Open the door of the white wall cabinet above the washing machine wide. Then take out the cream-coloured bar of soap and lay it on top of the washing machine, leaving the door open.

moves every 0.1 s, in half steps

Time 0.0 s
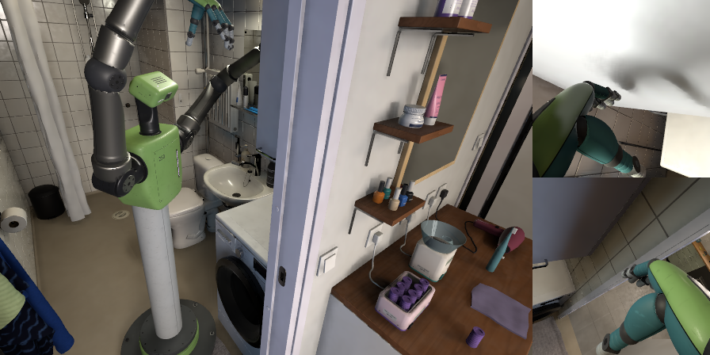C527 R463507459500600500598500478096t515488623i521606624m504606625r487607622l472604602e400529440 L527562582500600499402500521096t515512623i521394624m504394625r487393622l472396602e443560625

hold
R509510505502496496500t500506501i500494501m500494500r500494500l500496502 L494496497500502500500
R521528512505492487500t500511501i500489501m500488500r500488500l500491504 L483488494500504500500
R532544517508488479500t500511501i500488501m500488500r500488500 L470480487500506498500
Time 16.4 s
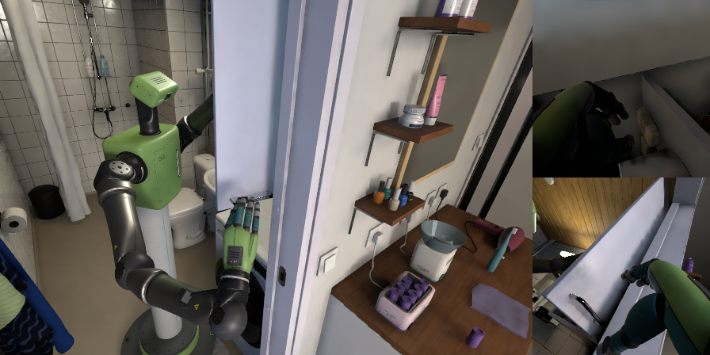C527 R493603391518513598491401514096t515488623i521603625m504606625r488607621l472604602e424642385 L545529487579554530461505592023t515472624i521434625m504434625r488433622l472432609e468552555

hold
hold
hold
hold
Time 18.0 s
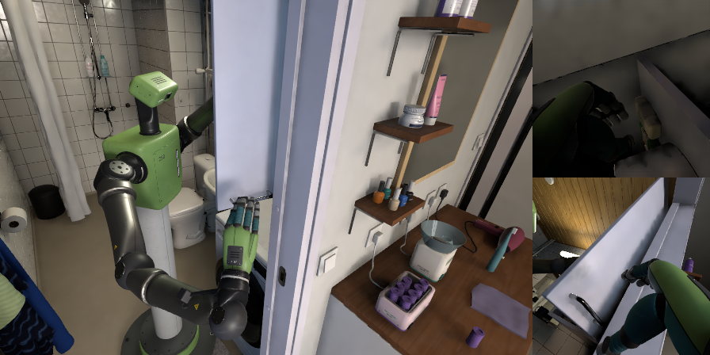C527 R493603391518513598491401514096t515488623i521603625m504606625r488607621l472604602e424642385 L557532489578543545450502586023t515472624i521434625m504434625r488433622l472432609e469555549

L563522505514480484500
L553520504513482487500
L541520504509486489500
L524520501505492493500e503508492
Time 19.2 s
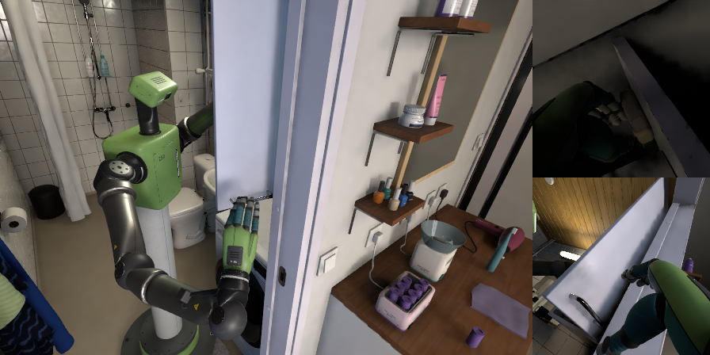C527 R493603391518513598491401514096t515488623i521604625m504606625r488607621l472604602e424642385 L568539491576531558439501579023t515472624i520434625m504434625r488433622l472432609e471560542

hold
Li502501500
Li503501500
hold
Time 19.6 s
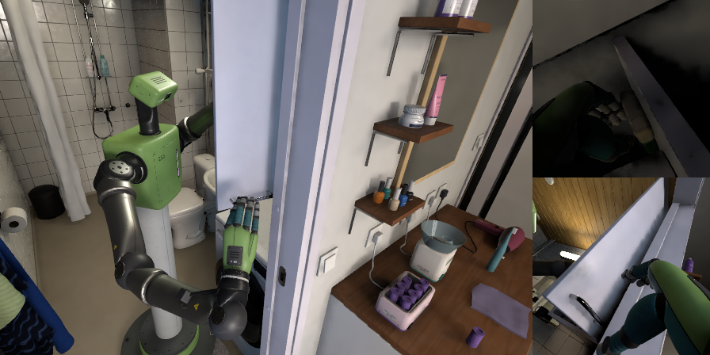C527 R493603391518513598491401514096t515488623i521604625m504606625r488607621l472604602e424642385 L568539491576531558439501579023t515472624i520434625m504434625r488433622l472432609e471560542

hold
hold
Li503502500
hold
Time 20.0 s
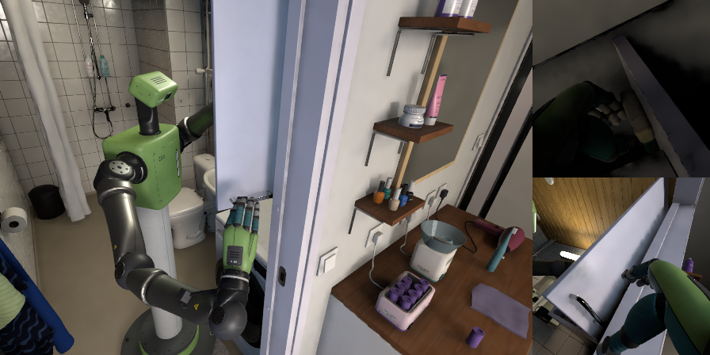C527 R493603391518513598491401514096t515488623i521604625m504606625r488607621l472604602e424642385 L568539491576530558439501579023t515472624i521434625m504434625r488433622l472432609e471560542

hold
Li502502500
hold
hold
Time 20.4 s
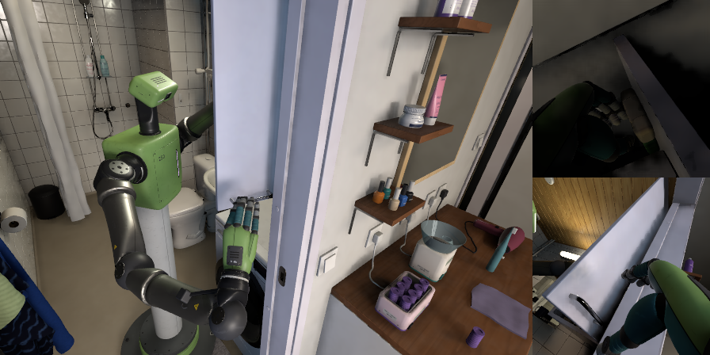C527 R493603391518513598491401514096t515488623i521604625m504606625r488607621l472604602e424642385 L568539491576530558439502579023t515472624i521434626m504434625r488433622l472432609e471560542

L496512496i502502500
L485512494
L475512489
L468512487i502503499
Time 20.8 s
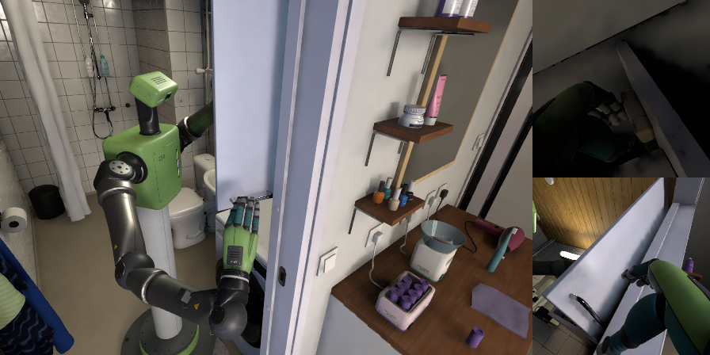C527 R493603391518513598491401514096t515488623i521604625m504606625r488607621l472604602e424642385 L565539490576530558439502579023t515472624i521434626m504434625r488433622l472432609e471558544

L464512486
L462512486
L464512486
L464512486i502501500
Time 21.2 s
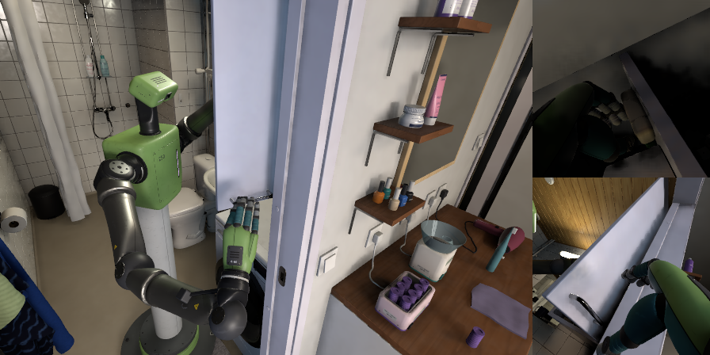C527 R493603391518513598491401514096t515488623i521604625m504606625r488607621l472604602e424642385 L556539488576530558439502579022t515472624i521435625m504434625r488433622l472432609e470556547

L464512488
L463512492
L460512502i502501500e493484525
L459512513i502501500
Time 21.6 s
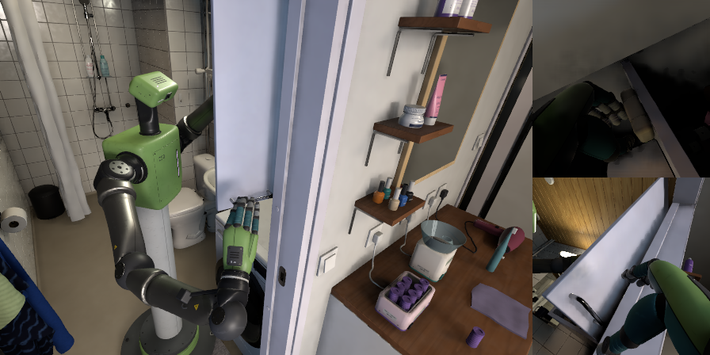C527 R493603391518512598491401514096t515488623i521604625m504606625r488607621l472604602e424642385 L548539488576530557439502579023t515472624i521433626m504434625r488433622l472432609e468553551

L462512518
L470512519
L481504514i502505499
L493496507
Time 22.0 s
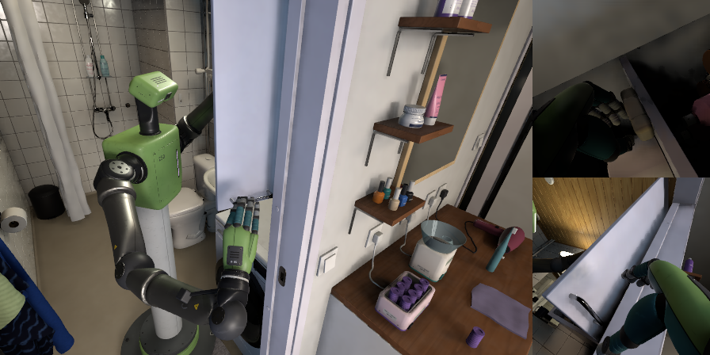C527 R493603391518513598491401514096t515488623i521604625m504606625r488607621l472604602e424642385 L543538491576531557439501580023t515472624i522433626m504434625r488433622l472432609e467551557

L498486502i501505499
L498478500
L498482500i499500500
Li499498500
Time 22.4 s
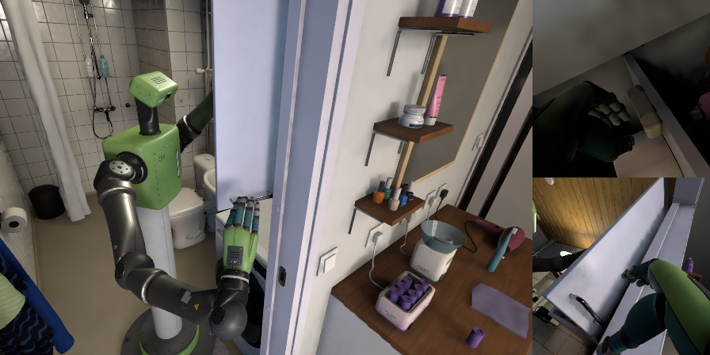C527 R493603391518513598491401514096t515488623i521604625m504606625r488607621l472604602e424642385 L543535491575532558439500579021t515472624i522436625m504434625r488433622l472432609e466551556

Li499498500
hold
hold
hold
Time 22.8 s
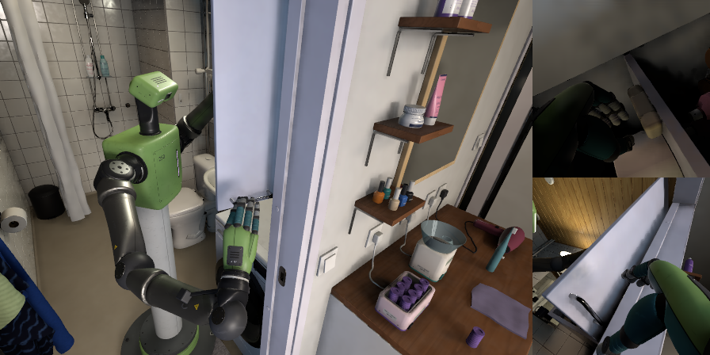C527 R493603391518513598491401514096t515488623i521604625m504606625r488607621l472604602e424642385 L543535491575532558439500579022t515472624i521435625m504434625r488433622l472432609e466551555

hold
L500498502
hold
hold
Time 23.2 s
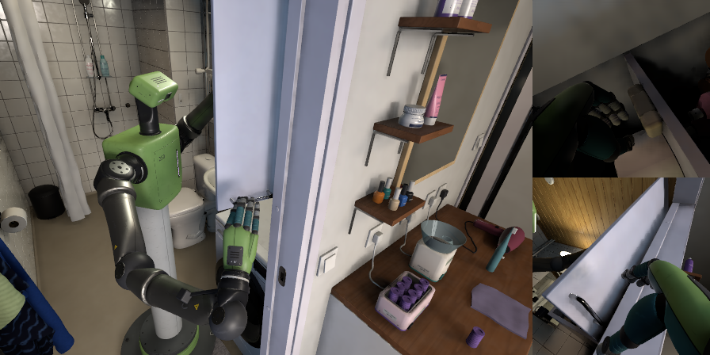C527 R493603391518513598491401514096t515488623i521604625m504606625r488607621l472604602e424642385 L543535491575531558439500579022t515472624i521435625m504434625r488433622l472432609e466550556

hold
hold
hold
hold
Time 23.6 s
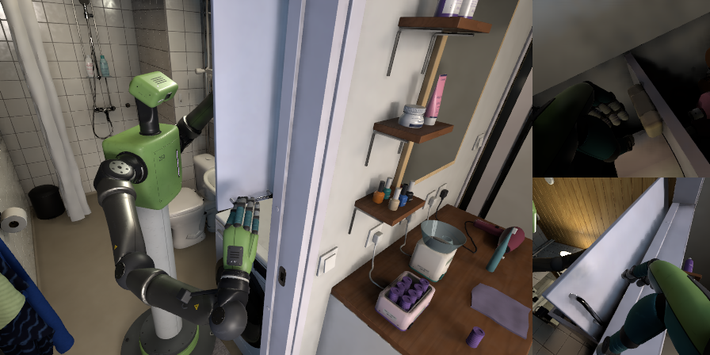C527 R493603391518513598491401514096t515488623i521604625m504606625r488607621l472604602e424642385 L543535491575531558439500579022t515472624i521435625m504434625r488433622l472432609e466550556

hold
hold
hold
hold
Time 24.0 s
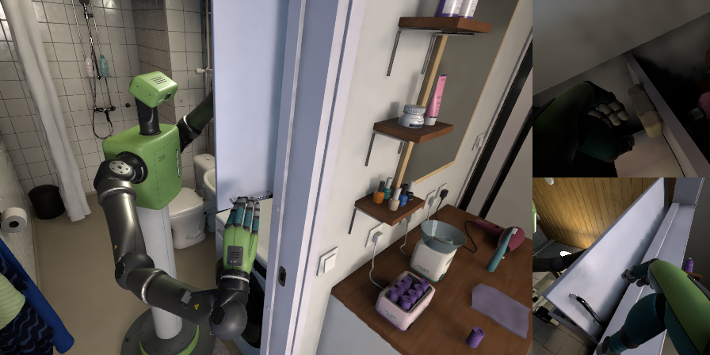C527 R493603391518513598491401514096t515488623i521604625m504606625r488607621l472604602e424642385 L543535491575531558439500579022t515472624i521435625m504434625r488433622l472432609e466550556

hold
hold
hold
hold
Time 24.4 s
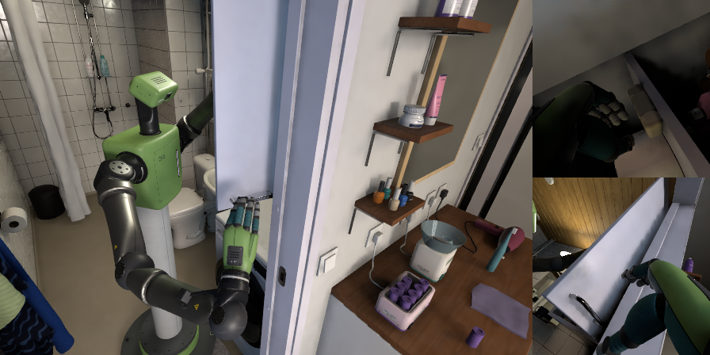C527 R493603391518513598491401514096t515488623i521604625m504606625r488607621l472604602e424642385 L543535491575531558439500579022t515472624i521435625m504434625r488433622l472432609e466550556

hold
hold
hold
hold
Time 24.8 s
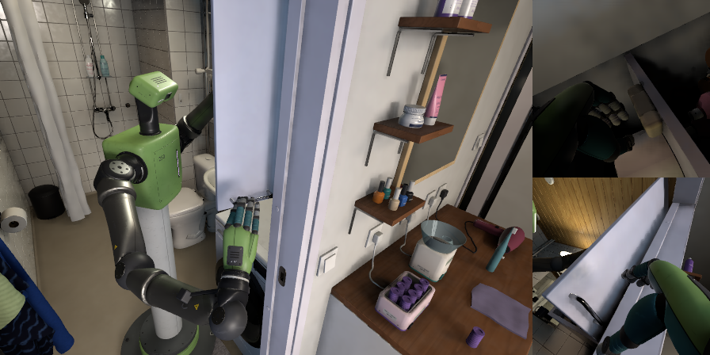C527 R493603391518513598491401514096t515488623i521604625m504606625r488607621l472604602e424642385 L543535491575531558439500579022t515472624i521435625m504434625r488433622l472432609e466550556

hold
hold
hold
hold
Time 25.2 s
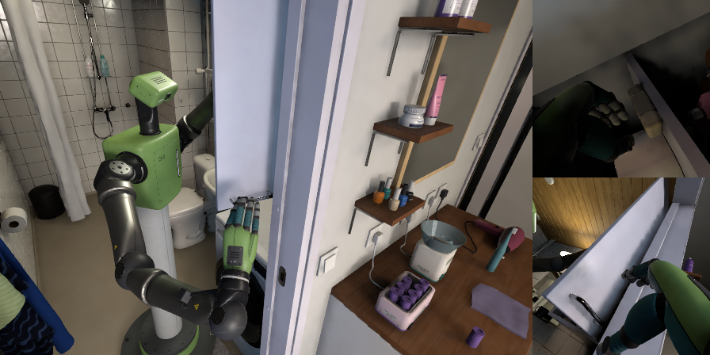C527 R493603391518513598491401514096t515488623i521604625m504606625r488607621l472604602e424642385 L543535491575531558439500579022t515472624i521435625m504434625r488433622l472432609e466550556

hold
hold
hold
hold
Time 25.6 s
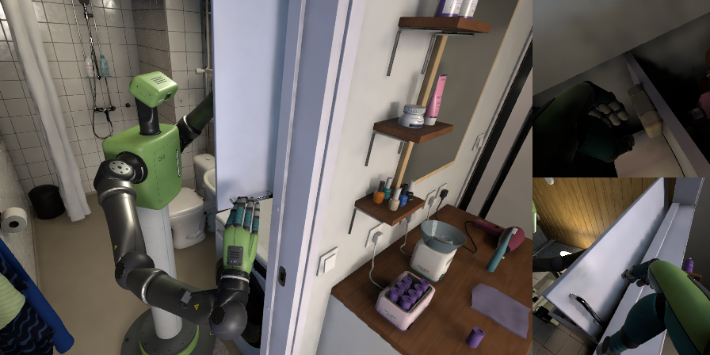C527 R493603391518513598491401514096t515488623i521604625m504606625r488607621l472604602e424642385 L543535491575531558439500579022t515472624i521435625m504434625r488433622l472432609e466550556

hold
hold
hold
hold
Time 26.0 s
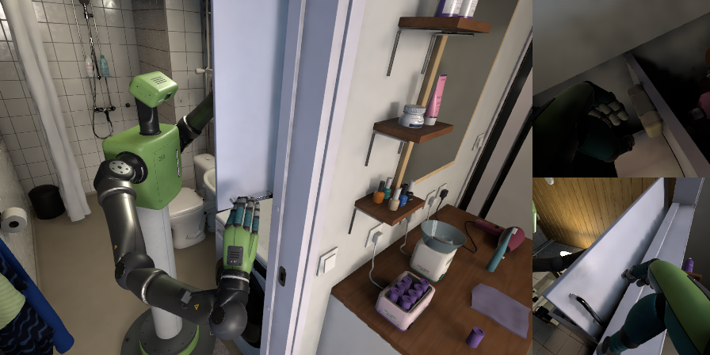C527 R493603391518513598491401514096t515488623i521604625m504606625r488607621l472604602e424642385 L543535491575531558439500579022t515472624i521435625m504434625r488433622l472432609e466550556

hold
hold
hold
hold
